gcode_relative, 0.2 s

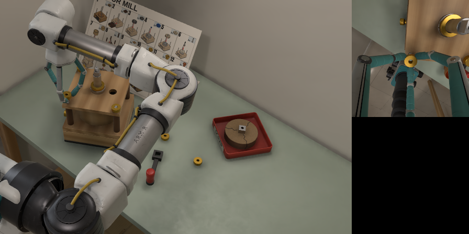R 462 161 204, 0 0 -100, -5 -100 0, 22, tips 0 -17 199, 15 9 199, -16 9 199. Camera -316 -581 1272, 61 29 -74, 50 -86 7

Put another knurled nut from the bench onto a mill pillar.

G91 G1 X1.1 Y1.2 Z-3.8 A0.1 B0.2 C1.8 S7.6
